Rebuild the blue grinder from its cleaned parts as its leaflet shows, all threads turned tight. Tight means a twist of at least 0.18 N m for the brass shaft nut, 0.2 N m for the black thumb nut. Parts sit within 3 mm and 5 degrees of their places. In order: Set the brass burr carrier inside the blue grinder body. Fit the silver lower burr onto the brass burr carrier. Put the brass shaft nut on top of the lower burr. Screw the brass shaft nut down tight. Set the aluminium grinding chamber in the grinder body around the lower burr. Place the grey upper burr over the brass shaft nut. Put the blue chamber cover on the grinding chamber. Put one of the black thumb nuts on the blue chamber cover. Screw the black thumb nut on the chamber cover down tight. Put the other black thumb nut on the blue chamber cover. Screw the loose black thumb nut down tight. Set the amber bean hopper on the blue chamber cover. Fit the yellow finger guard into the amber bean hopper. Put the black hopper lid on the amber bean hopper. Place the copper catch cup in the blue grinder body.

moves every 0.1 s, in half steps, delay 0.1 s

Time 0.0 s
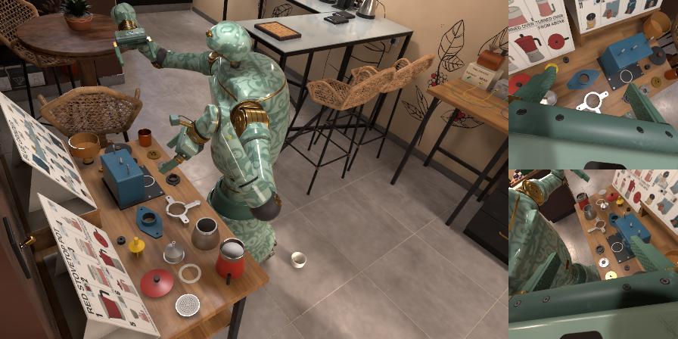C539 R408647573542550424410512458110e411676653 L452673465435576504501496600110e530683435

hold
R502494502e503492506 L502494500
R502484502e507474513 L502484502e510478500
R504470501e512454520 L504470501e518460501
R504458501e516440519 L504458501e520446500
R504446501e515432515 L502446502500500502500e520436500
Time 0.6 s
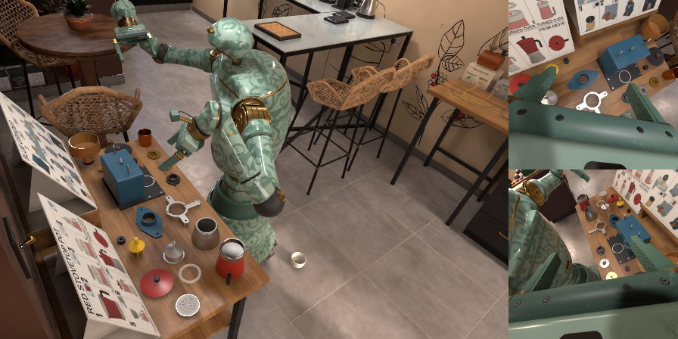C539 R409642573542550424410512458110e413671655 L452669465435576504501496600110e532678435

R502444502e512432510 L502444502e518430499
R500454500e511444506 L500452500e514442499
R500460500e511450506 L500460500e511452502
R500458500e511450506 L500458500e511452502
R500458502e511450506 L502458500e511448502
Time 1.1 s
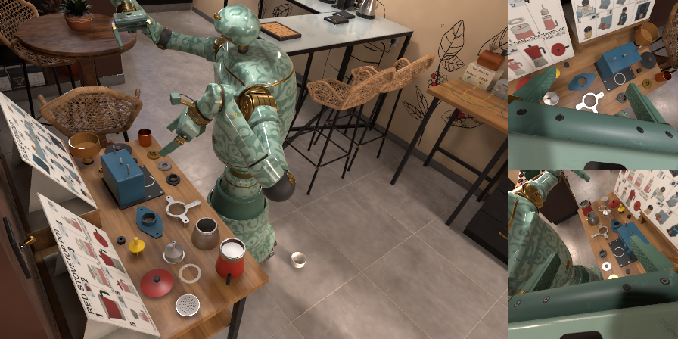C539 R409629573542550424410512458110e416655657 L452656465435576504502496600110e536662435

R500460502498500502500e511454504 L502460500e511452502
R500462500e511454504 L500462500e509454502
R500460500e511450504 L500460500e508450500
R498460500e509450504 L500460500e508450500
R500464500e509458502 L500464502e506456501
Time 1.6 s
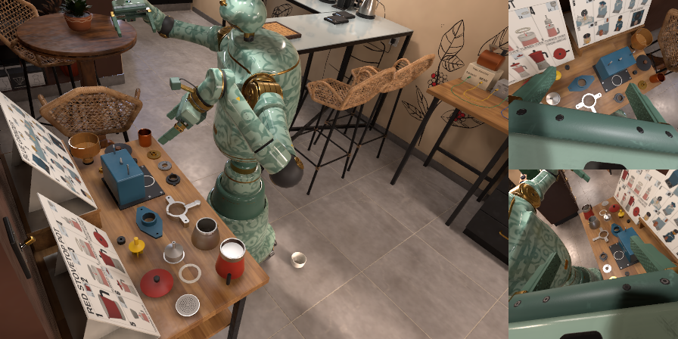C539 R409619573541550424410511458110e419641658 L452645465435576504502496600110e539648436

R500466500e509458502 L500464500e506456501
R500466500e509458502 L500464500e506454501
R498470500500500498500e509460502 L500470500e506460501
R498480500e509468504 L500480500500500500500e505472503
Re505482505 Le503490504
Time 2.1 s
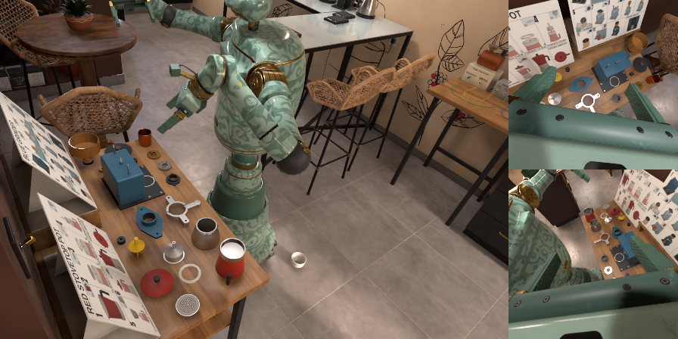C539 R409610573542549424410511458110e421630659 L452637465435576504501496600110e541637436

hold
L500500500
R500498500
hold
B500501501
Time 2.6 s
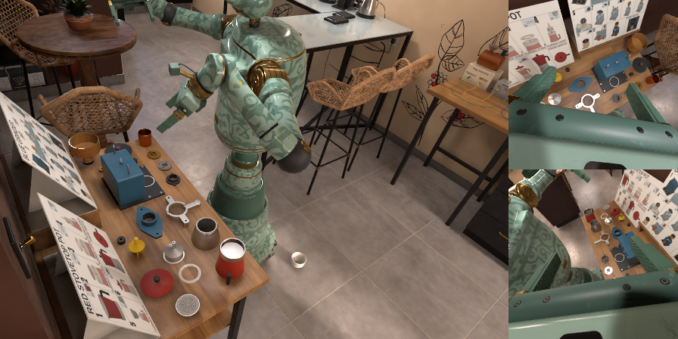C539 R408610573542549424410511458110e421628660 L452636465435576504501496600110e541636436

B500504508
B500511520
B500518532
L503502493500500500500 B499524544
B498530555
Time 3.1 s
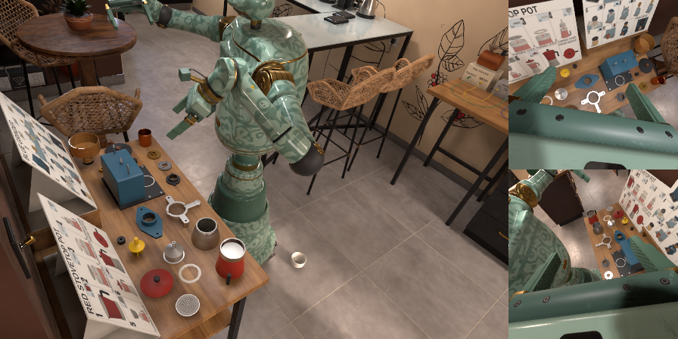C539 R410610560547549427413511452110e418628650 L461636456435576499494496600110e550635433

B498535563
L504498499 B498538569
B498541575
B498543579
B497543579
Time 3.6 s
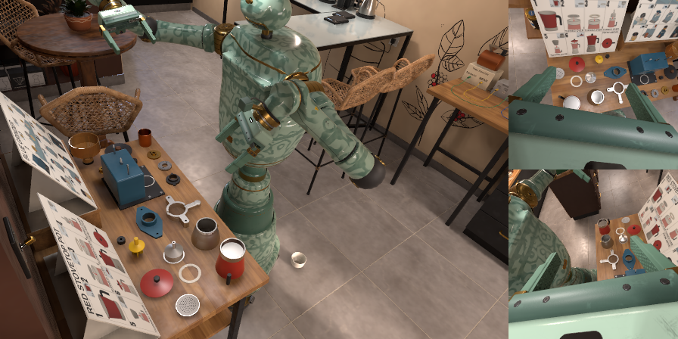C539 R424610515564549441428512432110e410628607 L500636426437576483470496595110e589635427

B497542577
B497541574
R501498504 B498538569
B499533561
B499528551
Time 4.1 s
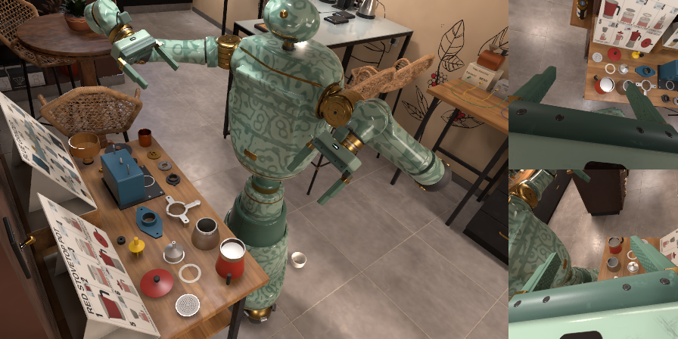C539 R453610471577549460449512415110e414628555 L549636406444576467446496584110e635635432

B499522539
R497498507500502500500 B500516528
B500508516
R496500501500500500500
hold
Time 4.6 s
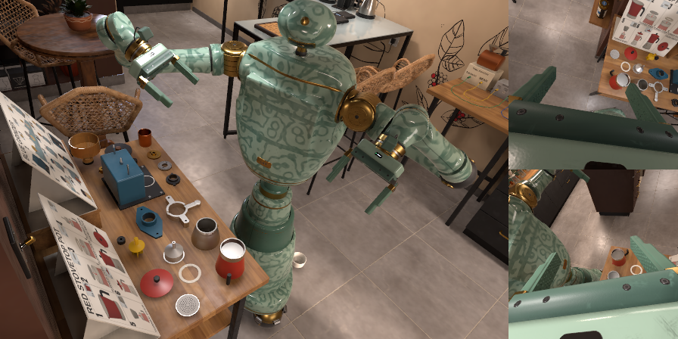C539 R468610456581550469458512410110e421628532 L570636402448576461437496577110e656635438

hold
hold
hold
hold
R502498502498500498500
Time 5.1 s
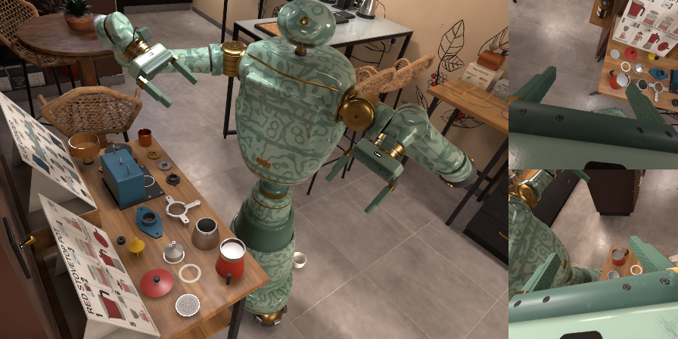C539 R467610457581550469458512410110e421628532 L570636402448576461437496577110e657635438

R510494500495498493500
R518488497492496487500
R523484494489494484500e503518495
R529478494486494478500e503520495
R532470498482494471500e504530497
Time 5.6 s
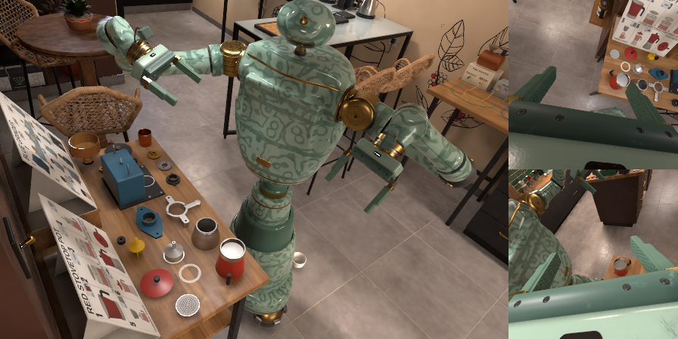C539 R471607456586539468462509408110e421630531 L569636403448576461437496577110e656635438

R533462500479494465500e506538497
R531454500478496459500e507544497
R527444501479498451500e511550496
R515434503481500442500e514556499
R500428508482502436500e517560503
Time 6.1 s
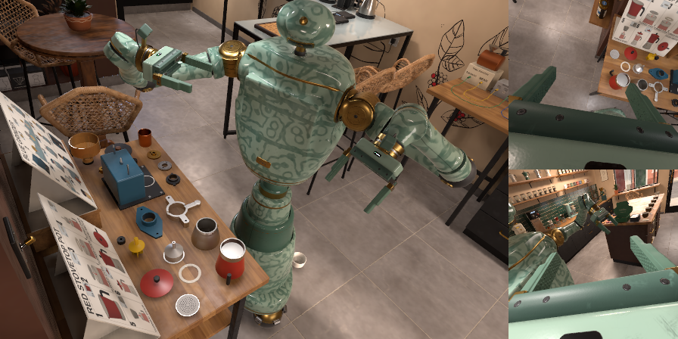C539 R479595456595500468468505405110e423640530 L569636403448576461437496577110e656635438

R481426510485504430500e519566505
R459426510490506425500e522570508
R434434508497510419500e527574511
R410446507504512414500e534578518
R389468503512512410500e539578523
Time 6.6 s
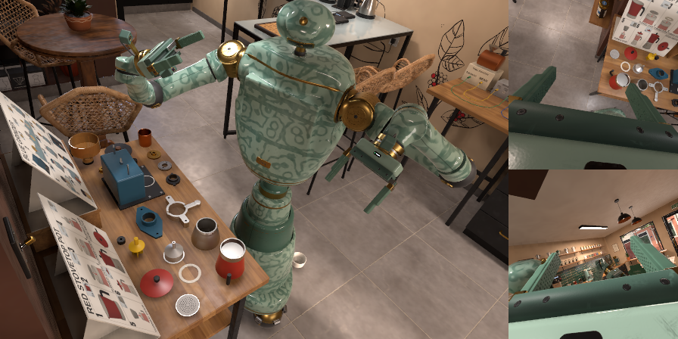C539 R468577458572440465470518406110e428657532 L569636403448576461437496577110e656635438

R373496497518512409500e542578527
R362528493528512409500e547578532
R360560490536510410500e552576537
R368594490541506413500e557572542
R385626493546504420500e560568550
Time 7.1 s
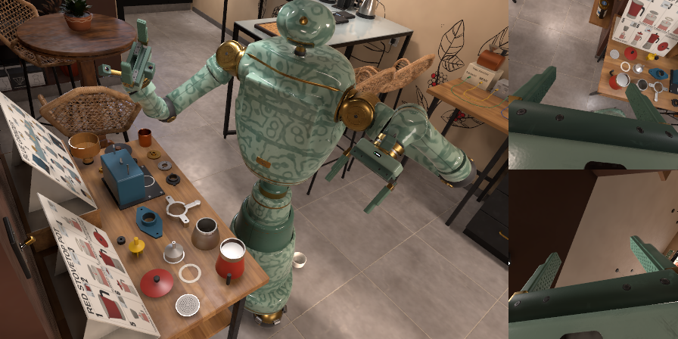C539 R434583457506419442492557418110e438676540 L569636403448576461437496577110e656635438

R402654500553506427500e562562558
R423676510562506438500e562554568
R440692527568510451500e559542578
R454702549575512466500e554528592
R461706576584514482500e546514603
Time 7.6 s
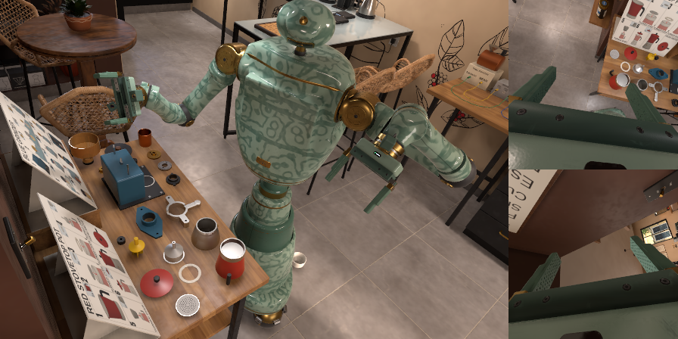C539 R412628460466468412529586458110e453690558 L569636403448576461437496577110e656635438

R467700604591512499500e537496609
R473682625596508513500e529480611
R479660638597500518500e522466606
R487636647593494519500e514456597
R495610649589488518500e511452590
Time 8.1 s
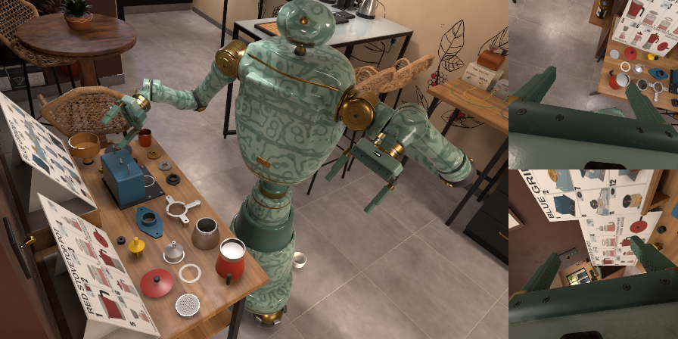C539 R405676491458541419523591534110e463688586 L569636403448576461437496577110e656635438

R501588646586484516500e504448579
R506564639580480514500e500444567
R506546631573478511500e499444559
R506530619567476508500e497446549
R507516604560476505500e494448544
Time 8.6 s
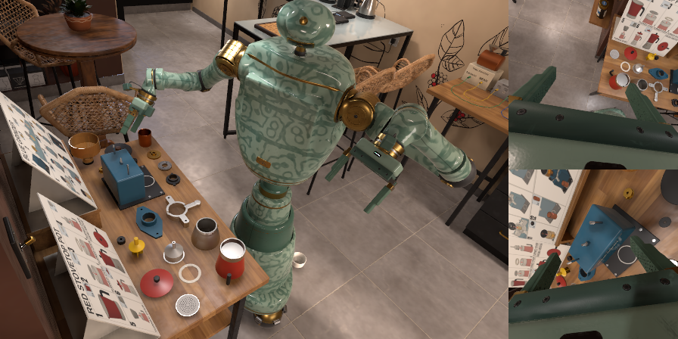C539 R406695528460581457502547588110e466675606 L569636403448576461437496577110e656635438

R507508590552478505500e494452534
R504502577545480504500e493460528
R504498562537482501500e492464522
R503496548529486501500e493472516
R500494535520490500500e494478509
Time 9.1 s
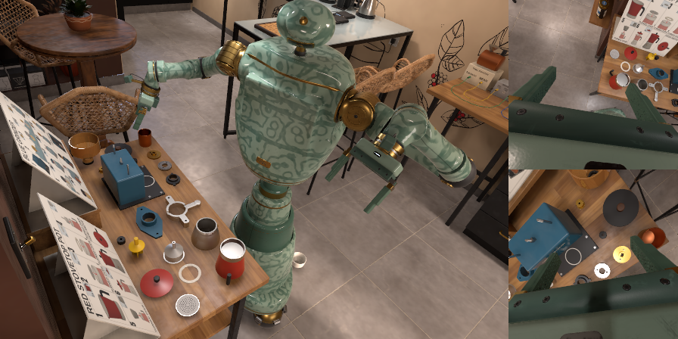C539 R408697549463592486484508598110e466664615 L569636403448576461437496577110e656635438

R500496520512494500500e495486505
R500498508506498501500e496494501
hold
R500500500
hold
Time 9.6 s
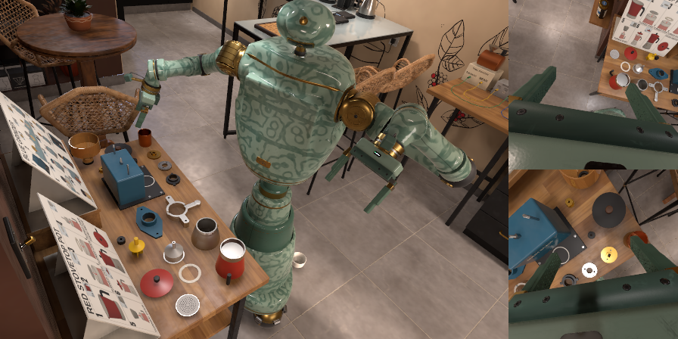C539 R409696552463593493480500598110e465661616 L569636403448576461437496577110e656635438

R500500500500500500468
R500498502
R502496502
R507506505499502504500
R512524510498504509500
R519548517496506513500
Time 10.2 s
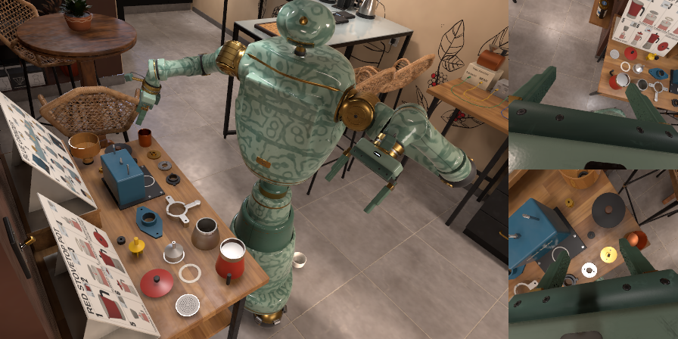C539 R409696553462592493480500598078e467662617 L569636403448576461437496577110e656635438

R524570520497508515500
R526584522497510517500
R526588522497508517500
R527590523497508517500
R525590524499508516500e596524478
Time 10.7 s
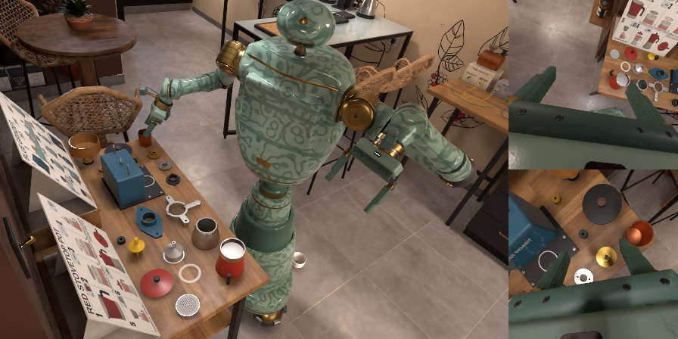C539 R415715558450586494488500599078e490674615 L569636403448576461437496577110e656635438

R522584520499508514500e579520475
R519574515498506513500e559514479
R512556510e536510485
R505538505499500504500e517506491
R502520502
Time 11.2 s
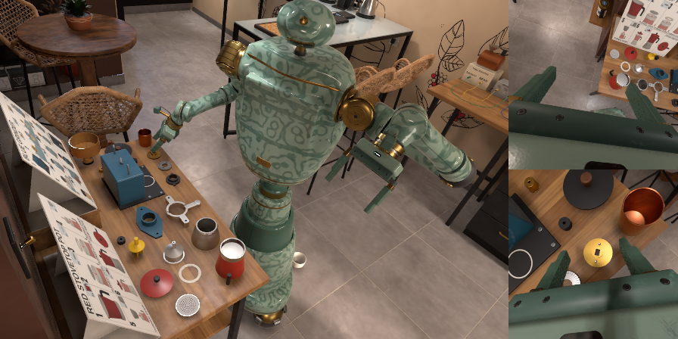C539 R420735562440580496493500600078e508679610 L569636403448576461437496577110e656635438

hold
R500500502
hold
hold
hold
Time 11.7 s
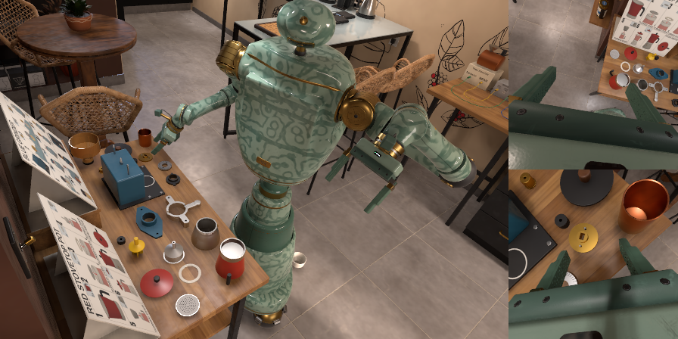C539 R420738562440580495493500600078e509679609 L569636403448576461437496577110e656635438

R500486500
R498472498
R493456493500498500500
R484450489500496500500
R474468482502494500500
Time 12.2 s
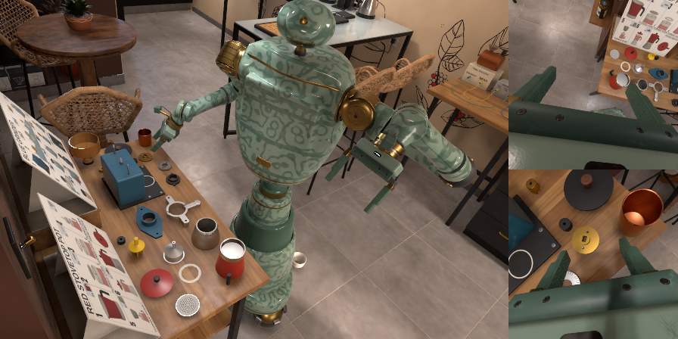C539 R420732562440580495492500600078e508677611 L569636403448576461437496577110e656635438

R467496478502494500500e464516491
R472526479500494502500
R481546485
R491548494500496500500
R498536498
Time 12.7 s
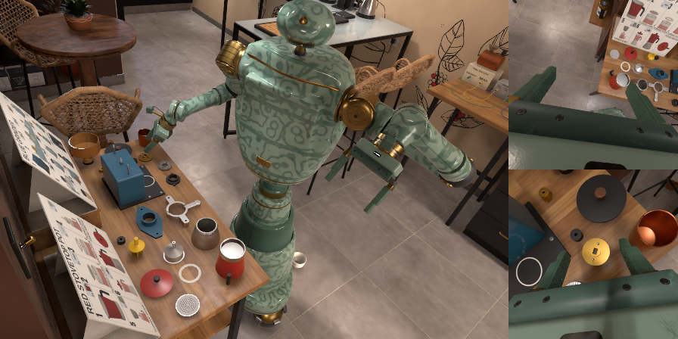C539 R413733557439579493488499599078e500680609 L569636403448576461437496577110e656635438

R500518502
R502506502
hold
hold
R496508499498498502500
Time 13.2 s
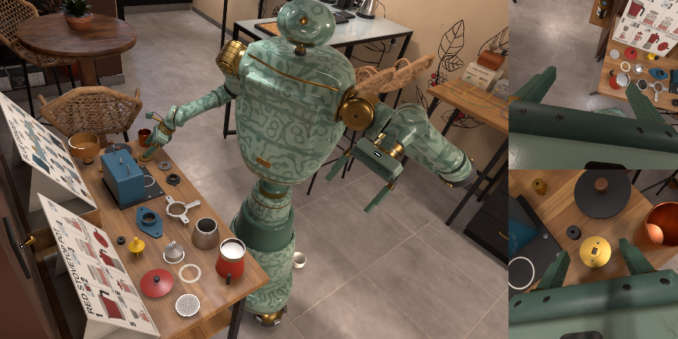C539 R413738557440579492486500599078e499681608 L569636403448576461437496577110e656635438

R493520497
R491530498
R493534497e497514484
R496532499e501514486
R500522500
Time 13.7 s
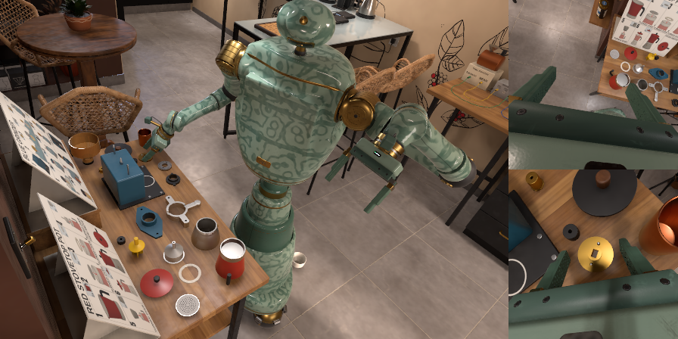C539 R411745556439579491486500599078e498683606 L569636403448576461437496577110e656635438

R500510502
hold
hold
R500500500500500500475
hold
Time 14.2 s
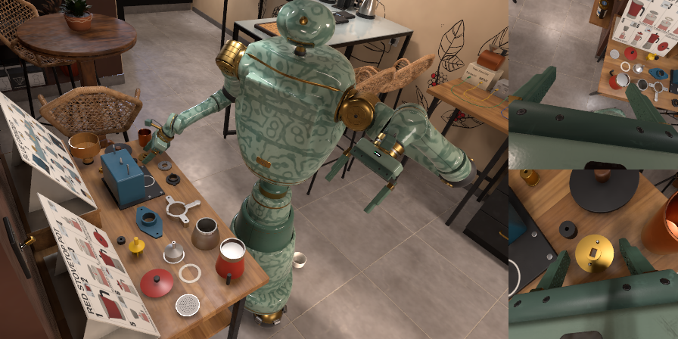C539 R411747556439579491486500599078e498684605 L569636403448576461437496577110e656635438

hold
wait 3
R500492500500500500490
R500480500
R499460494500502500500
R497444484500506500500
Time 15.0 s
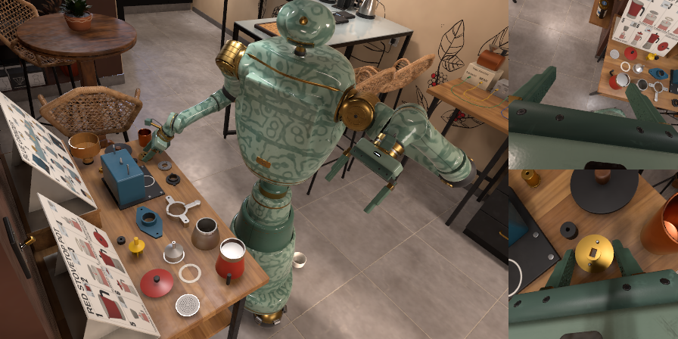C539 R411745556439579491485500599059e498683606 L569636403448576461437496577110e656635438

R494426471500510500500e498518478
R493416461500516500500e494534458
R491408451500520500500e484546436
R488404445500522502500e474556413
R485404444500522502500e463560391
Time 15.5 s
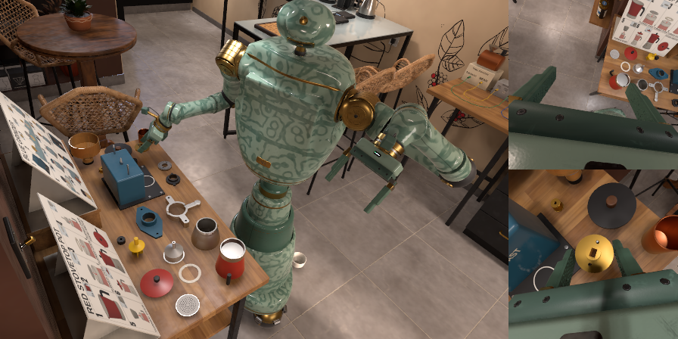C539 R410726548439579498496500600059e497689598 L569636403448576461437496577110e656635438

R487404441500522500500e457556368
R487406439500524500500e455546348
R488412437500524502500e455530335
R487430431500524502500
R486456423500524500500
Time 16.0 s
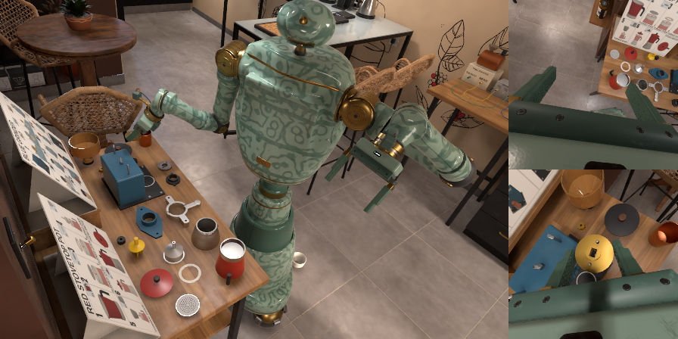C539 R407702533439579510517500599059e486702564 L569636403448576461437496577110e656635438

R483486412500526500500
R485508407500526500500
R487522421500522502500
R490528437498516502500
R495526462498508500500
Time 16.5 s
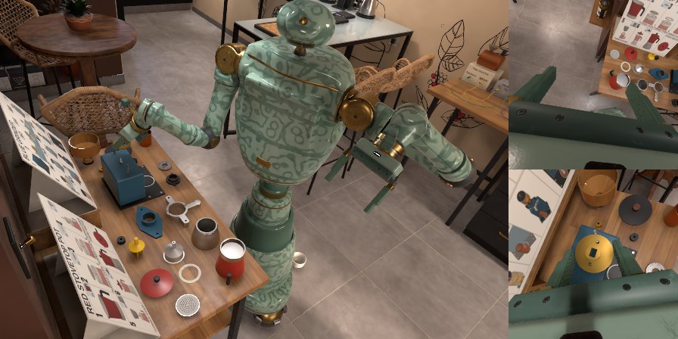C539 R403699511443579524539499592059e479699536 L569636402448576461437496577110e656635438

R497520482
R499512496
R500504500500500500500
hold
hold
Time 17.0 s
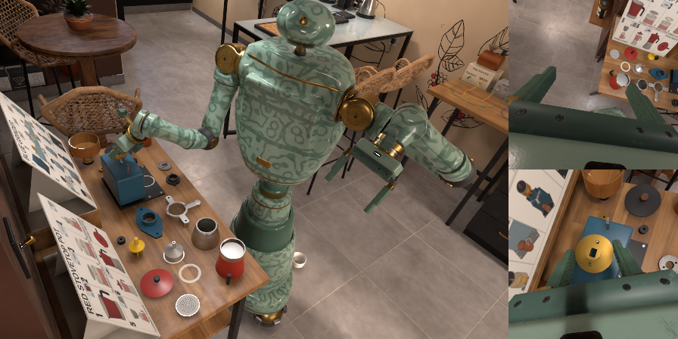C539 R402704506444579526542500591059e478698534 L569636403448576461437496577110e656635438

hold
R502502502
R506508499
R507518497
R507524497
R504526499
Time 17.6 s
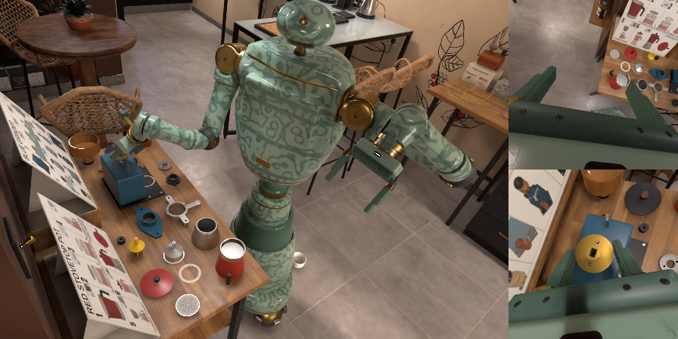C539 R403706505444579526542500591059e479698535 L569636403448576461437496577110e656635438

R502524502
R500514502
hold
hold
hold
hold
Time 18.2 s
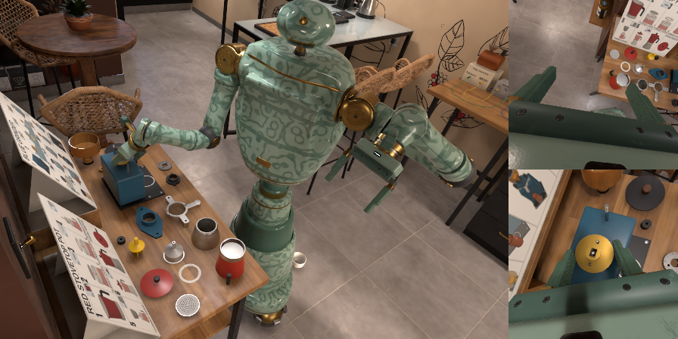C539 R403711505444579526542500591059e480699538 L569636403448576461437496577110e656635438

hold
hold
R502498498
hold
R500498500
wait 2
R500500502
R500504502
R500506502
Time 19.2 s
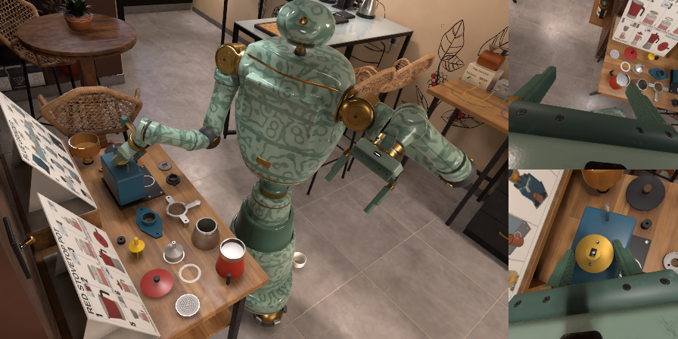C539 R403711505444579526542500591059e480699537 L569636403448576461437496577110e656635438

R500506500
R500506500
hold
hold
hold
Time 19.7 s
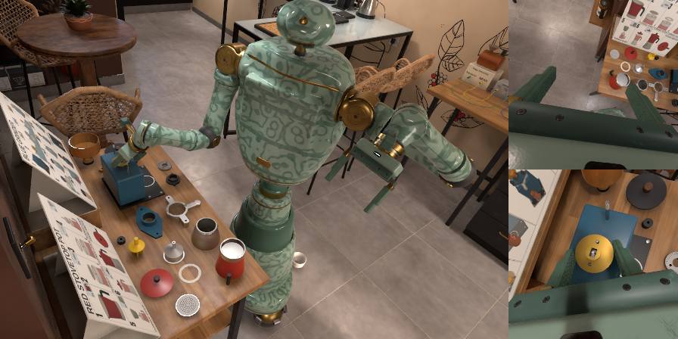C539 R403712505444579526542500591059e480699538 L569636403448576461437496577110e656635438

R500504502
R500510502
R500512500
R500508500
R500504502
hold
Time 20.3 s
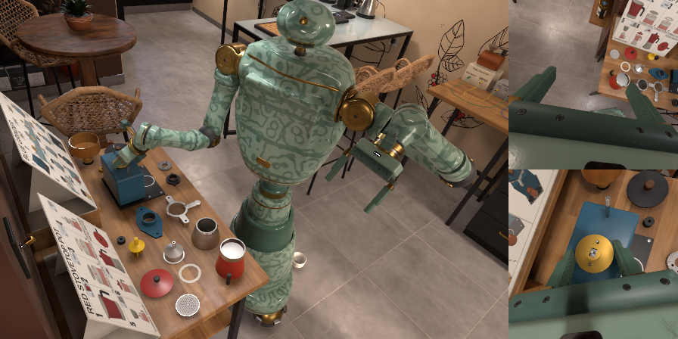C539 R403715505444579526542500591059e480700540 L569636403448576461437496577110e656635438

hold
hold
R500502500500500500515
hold
hold
hold
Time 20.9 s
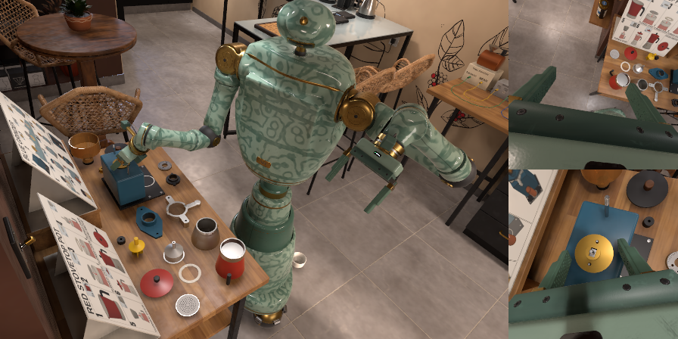C539 R403715505444579526542500591074e480700540 L569636403448576461437496577110e656635438

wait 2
R500494500
R500484500
R501470504
R505460507
R516456519
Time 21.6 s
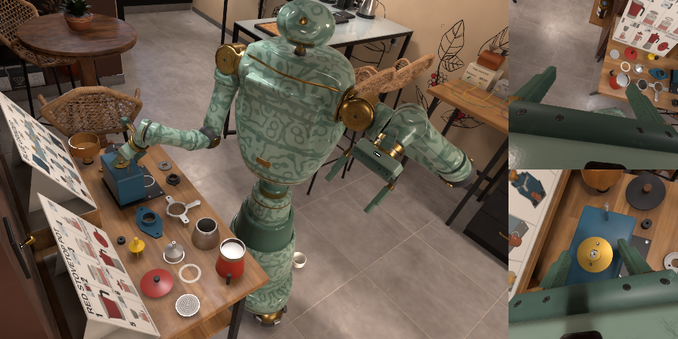C539 R403711506444579526542500591074e480699538 L569636403448576461437496577110e656635438

R529456533
R540468550500498500500
R550486560
R551514564500498502500
R550538562502498502500e550512594
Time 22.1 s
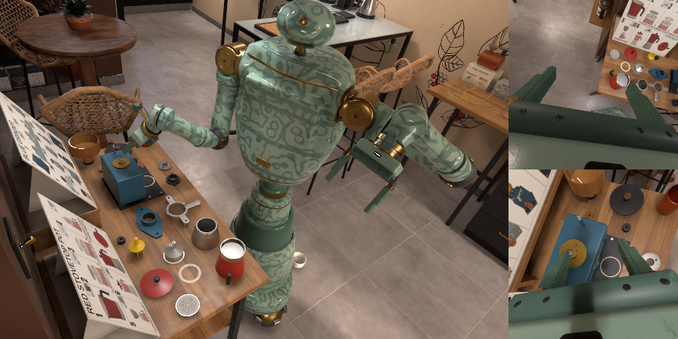C539 R413703517443579524541501591074e488701540 L569636403448576461437496577110e656635438

R548558560502496500500
R548568558
R548572558500498500500
R547570556500498500500
R547572554500496498500
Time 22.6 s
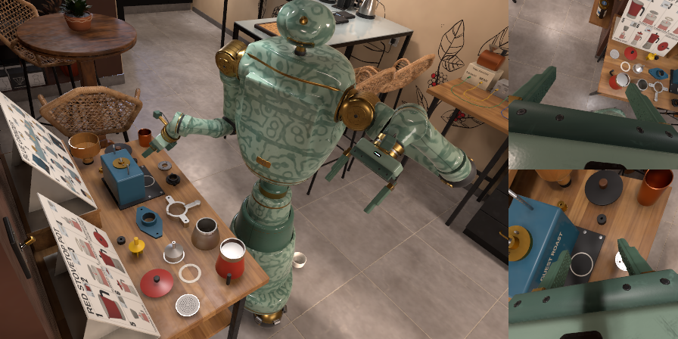C539 R425719532442578524538501592074e501701568 L569636403448576461437496577110e656635438

R542570553
R537568544500498500500
R526560532500498500500
R516544519
R508528509
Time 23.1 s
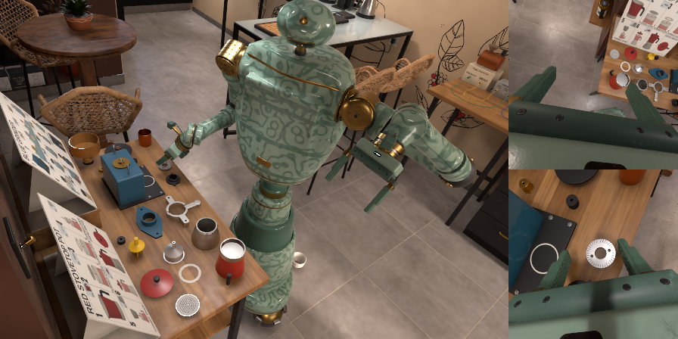C539 R434737543441578523536500593074e507693590 L569636403448576461437496577110e656635438

R503514504
hold
hold
hold
R498508500
R494516503502498500500
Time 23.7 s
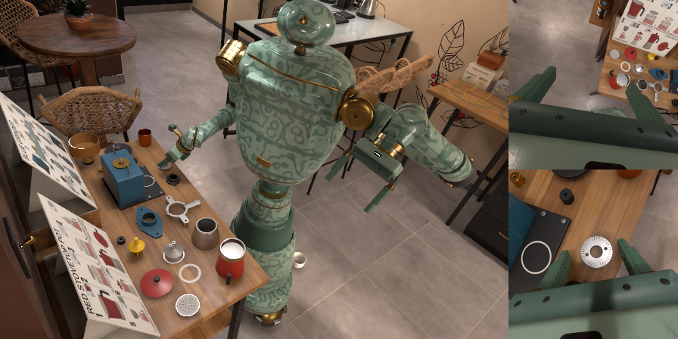C539 R435739544441578523536500593074e507692592 L569636403448576461437496577110e656635438

R493526505
R495530505
R498526502
R500518500
R500510500
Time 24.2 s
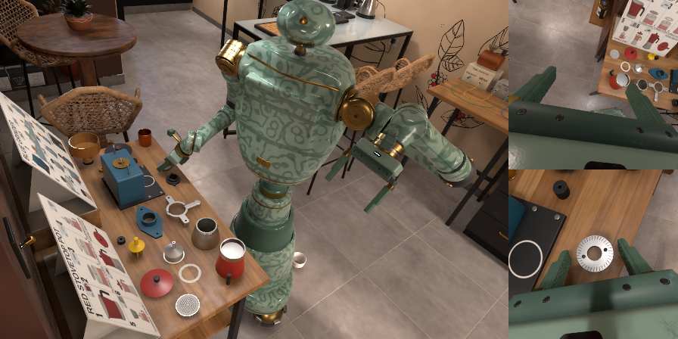C539 R434746545441578523536500593074e505692593 L569636403448576461437496577110e656635438

hold
hold
R500500500500500500477
hold
hold
hold
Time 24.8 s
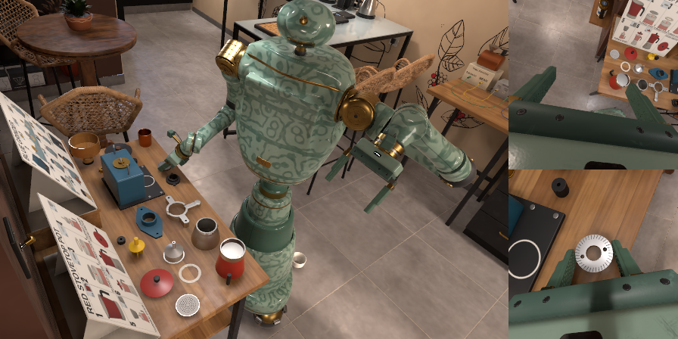C539 R434747545441578523536500593057e504692593 L569636403448576461437496577110e656635438

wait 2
R500490500500500500490
R500480500
R495462493500496500500
R487446484500490500500
R474430470500480500500
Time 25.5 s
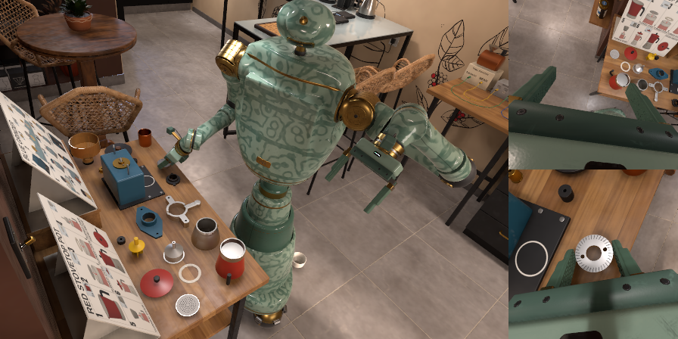C539 R433741544441578521534500594057e505692593 L569636403448576461437496577110e656635438

R464422458500472500500
R458418447500466500500
R452416440500462502500
R449414436500460502500
R449414436500458500500
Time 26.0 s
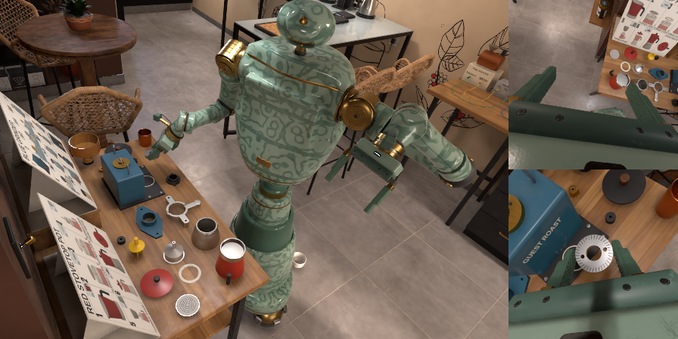C539 R423720531437578504505499600057e494693591 L569636403448576461437496577110e656635438

R450418438500458500500
R449424436498458500500
R446442431498460500500
R444462429500460500500
R452488438500466500500e432476486
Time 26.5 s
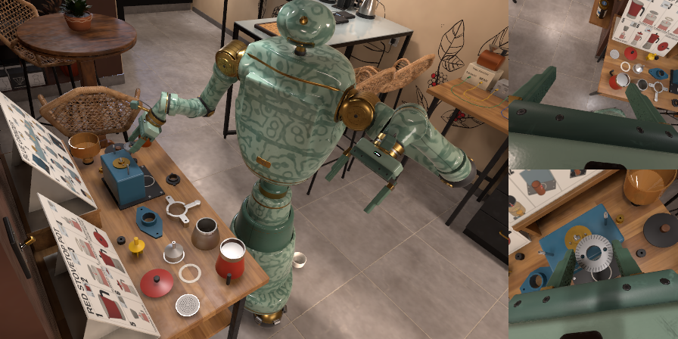C539 R409702513440578480468499595057e471692584 L569636403448576461437496577110e656635438

R463506452498472500500e456482494
R478514471498484500500
R492514487498492500500
hold
R500504502
